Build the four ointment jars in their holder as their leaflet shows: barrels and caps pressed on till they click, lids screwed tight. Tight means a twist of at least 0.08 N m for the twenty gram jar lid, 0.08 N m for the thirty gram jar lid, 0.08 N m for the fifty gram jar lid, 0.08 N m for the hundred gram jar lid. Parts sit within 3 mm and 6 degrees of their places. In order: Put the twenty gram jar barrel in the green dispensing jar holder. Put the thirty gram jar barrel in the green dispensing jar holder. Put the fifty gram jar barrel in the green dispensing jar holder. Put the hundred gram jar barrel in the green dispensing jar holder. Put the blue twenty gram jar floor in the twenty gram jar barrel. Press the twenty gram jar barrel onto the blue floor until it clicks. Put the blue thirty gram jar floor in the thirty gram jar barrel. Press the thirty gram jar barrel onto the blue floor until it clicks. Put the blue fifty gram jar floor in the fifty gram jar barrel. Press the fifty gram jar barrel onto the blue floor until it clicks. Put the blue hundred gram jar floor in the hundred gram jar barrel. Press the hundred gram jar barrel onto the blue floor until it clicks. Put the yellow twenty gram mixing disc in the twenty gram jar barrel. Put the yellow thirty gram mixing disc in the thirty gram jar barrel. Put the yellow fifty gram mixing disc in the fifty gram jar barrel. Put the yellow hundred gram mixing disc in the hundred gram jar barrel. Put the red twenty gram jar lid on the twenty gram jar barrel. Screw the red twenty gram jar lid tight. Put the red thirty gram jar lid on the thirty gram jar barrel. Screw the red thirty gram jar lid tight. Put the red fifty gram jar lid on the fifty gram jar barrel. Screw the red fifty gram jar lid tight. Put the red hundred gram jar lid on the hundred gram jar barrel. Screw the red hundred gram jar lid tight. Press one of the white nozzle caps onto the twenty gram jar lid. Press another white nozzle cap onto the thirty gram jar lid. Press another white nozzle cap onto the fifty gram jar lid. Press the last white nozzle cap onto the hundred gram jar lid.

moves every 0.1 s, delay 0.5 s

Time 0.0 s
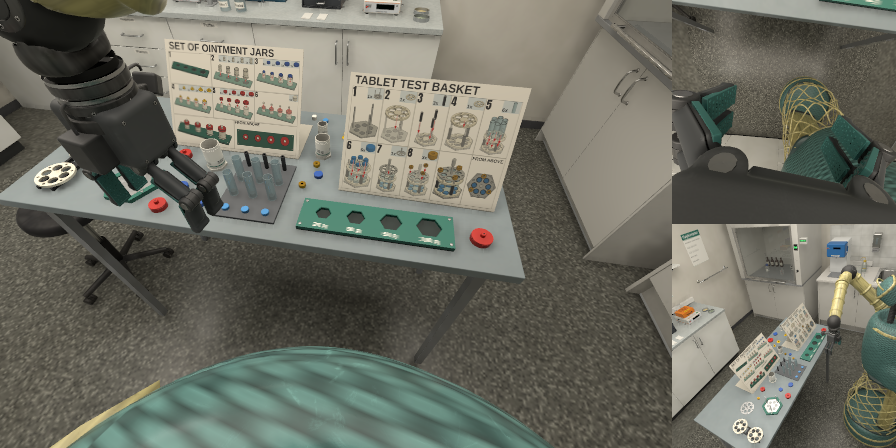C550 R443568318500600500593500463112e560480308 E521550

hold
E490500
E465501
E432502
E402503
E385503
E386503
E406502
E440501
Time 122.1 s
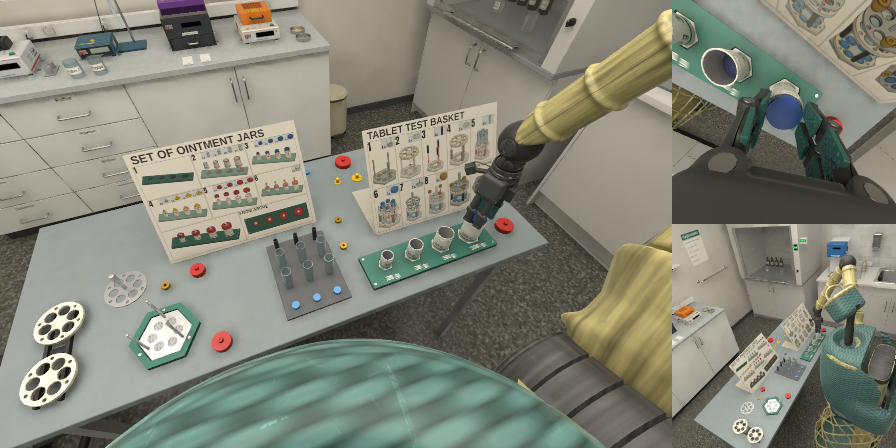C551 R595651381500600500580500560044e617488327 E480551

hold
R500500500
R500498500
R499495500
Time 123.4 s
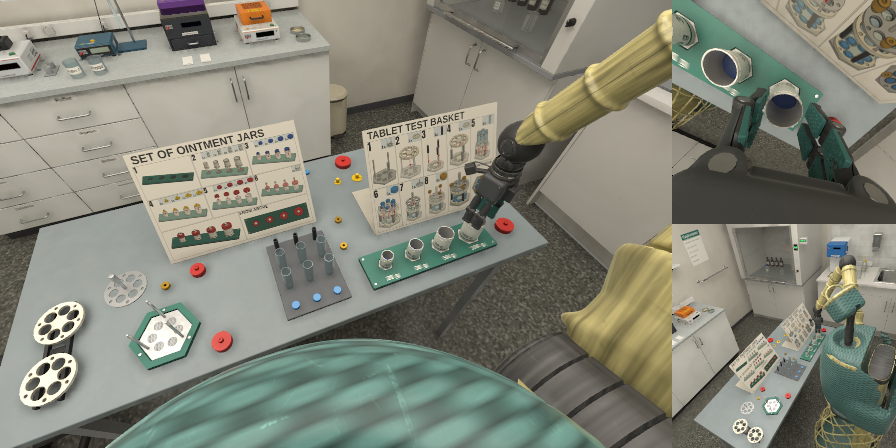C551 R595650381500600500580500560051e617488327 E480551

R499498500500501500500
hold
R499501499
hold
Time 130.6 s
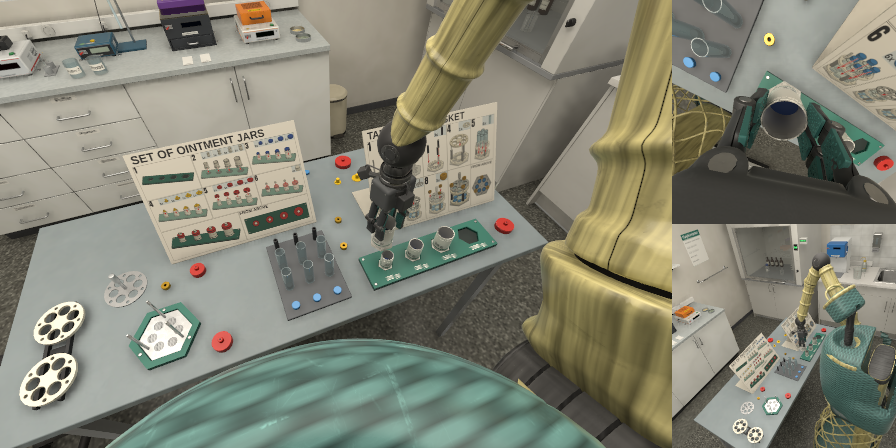C551 R527639364500600500582500558050e557468334 E480551

R500500499
hold
hold
hold
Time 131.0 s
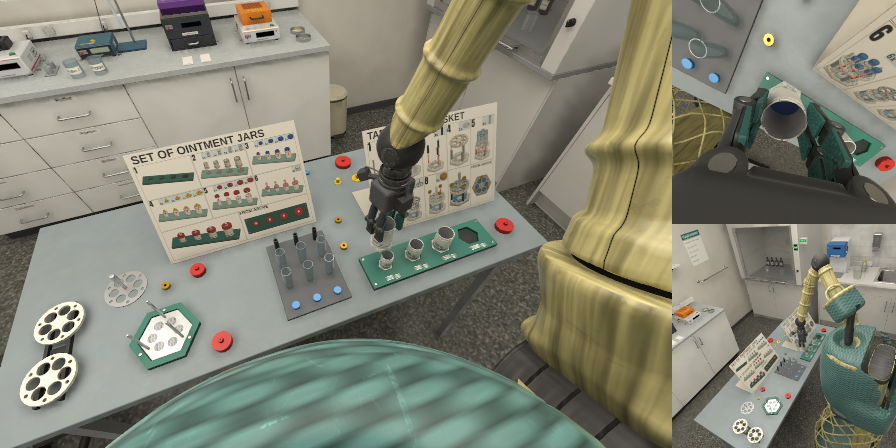C551 R527639364500600500582500558050e557468335 E480551

R501500498
R503501494
R506502490
R507502488
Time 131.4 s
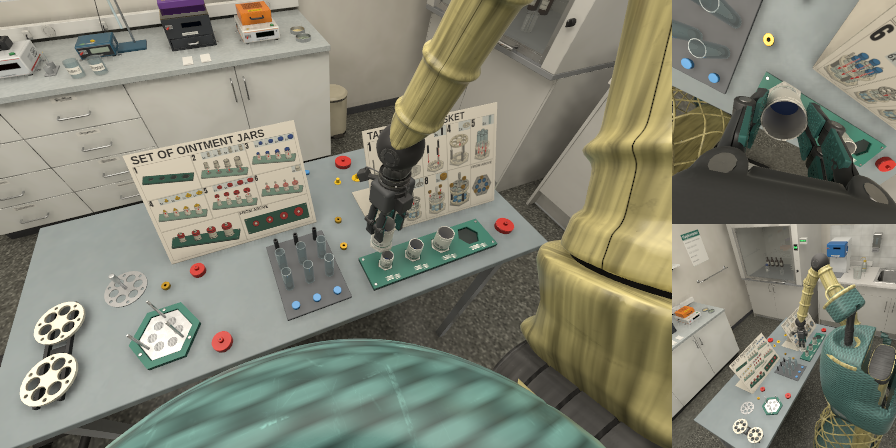C551 R527639364500600500582500558050e556468335 E480551

R507504489
R506506491
R504507494
R502507496
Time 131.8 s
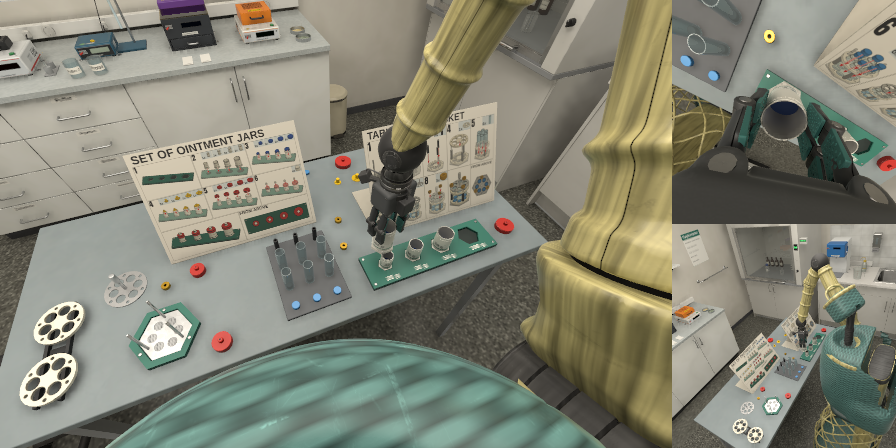C551 R529640361500600500582500558050e555468334 E480551

R501508497
R500507499
R499507500
R500507500
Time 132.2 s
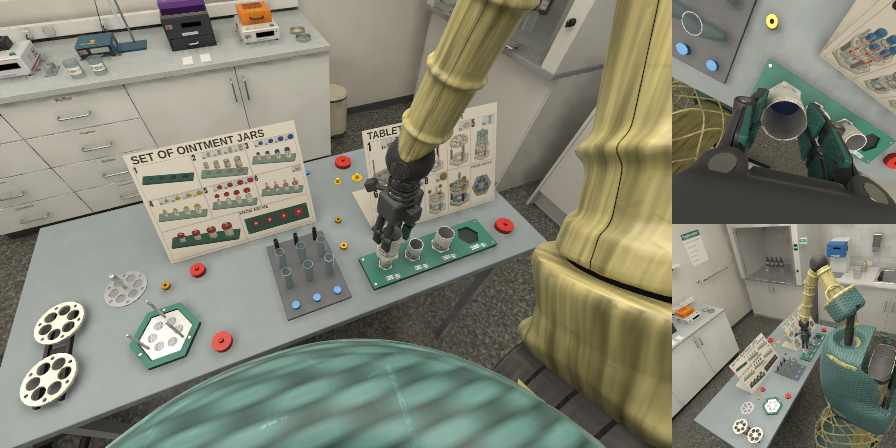C551 R532643357500600500582500558050e552468335 E480551

R500507500
R500506500
R500506499
R500506499
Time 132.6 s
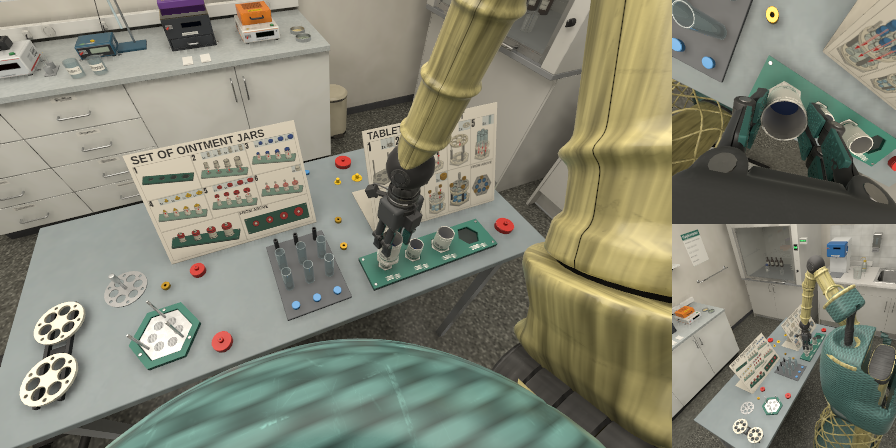C551 R532646357500600500582500558050e548470338 E480551

R499505500
R499504500
hold
hold
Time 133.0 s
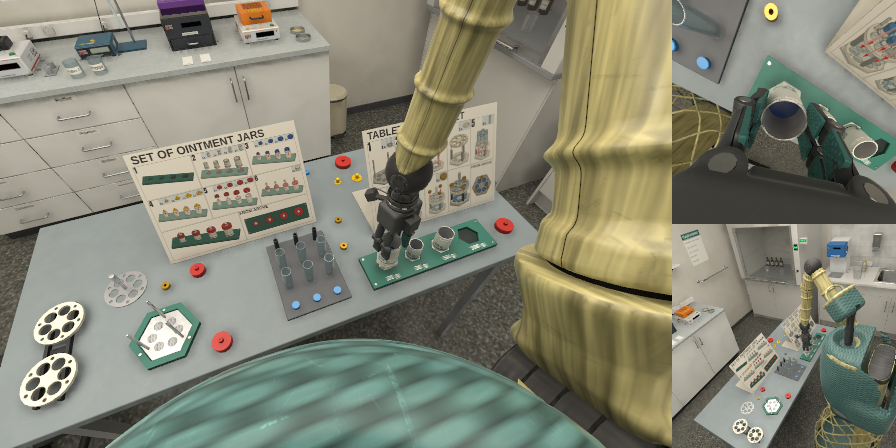C551 R532649357500600500582500558050e544473340 E480551

hold
R500498500
R500497500
R500495500
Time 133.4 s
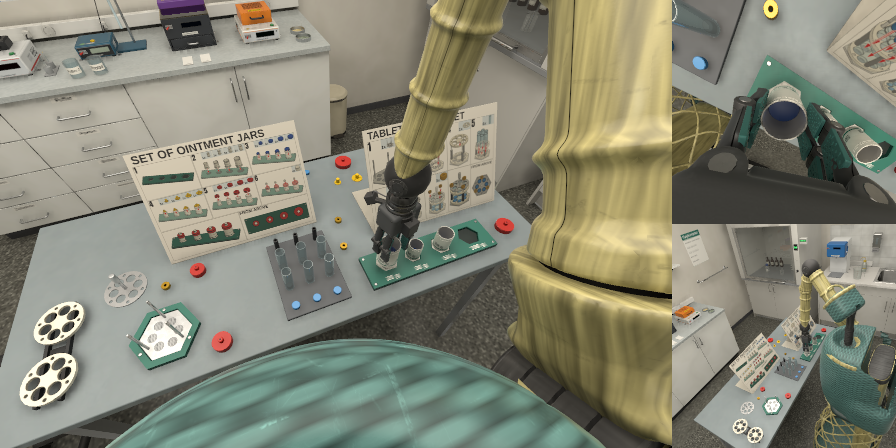C551 R532651357500600500582500558050e542474342 E480551

R499492500
R499490499
R500489499
R500488500
R500488500
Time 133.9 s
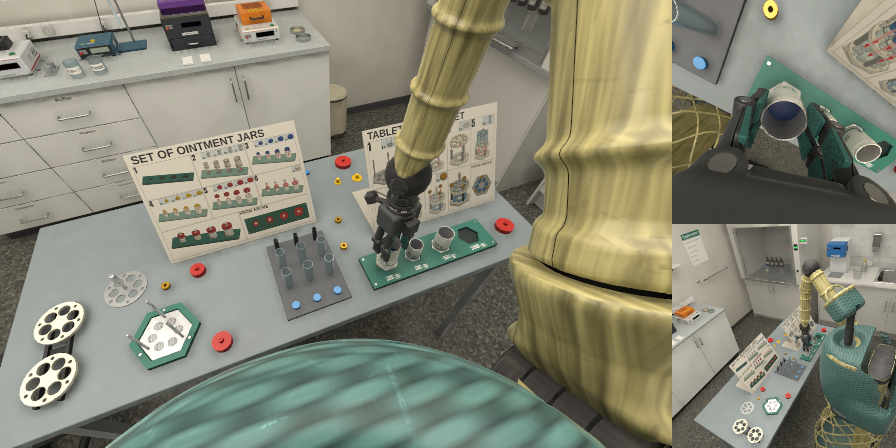C551 R532650357500600500582500558050e543473341 E480551

R500489500e515494491
R500491500e514495493
R500494500e509497495
R499496500e504498497
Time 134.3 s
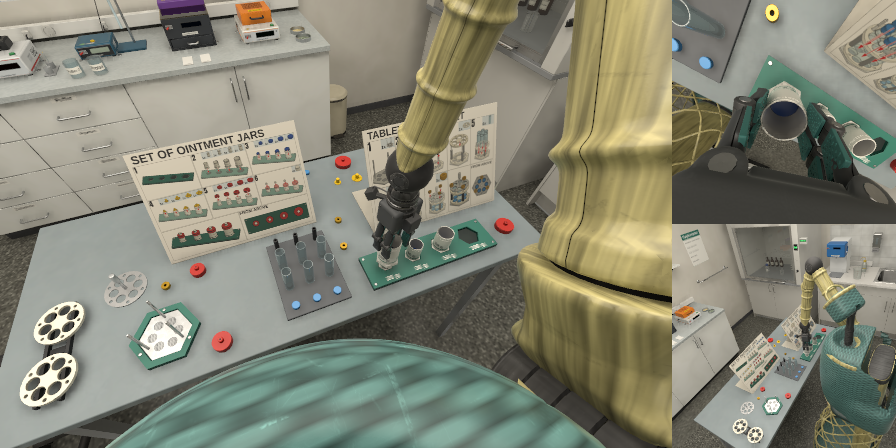C551 R532645357500600500582500558050e548469337 E480551

Re502499499
hold
hold
R500497500
